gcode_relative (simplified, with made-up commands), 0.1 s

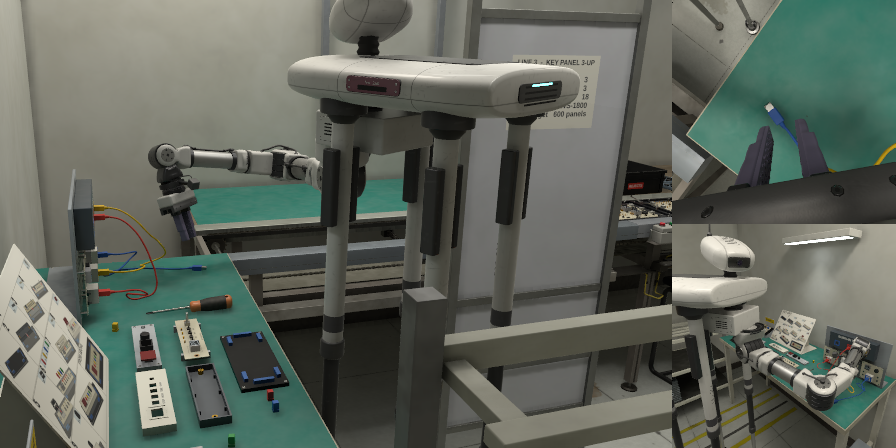R 633 181 107, -30 -11 -95, -35 94 0, 25. Base. Camera -837 1259 677, 63 -72 -28, -75 -66 3

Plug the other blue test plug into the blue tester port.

G91 G1 X-1.3 Y-4.7 Z-11.0 A0.0 B0.1 C6.6 S24.7
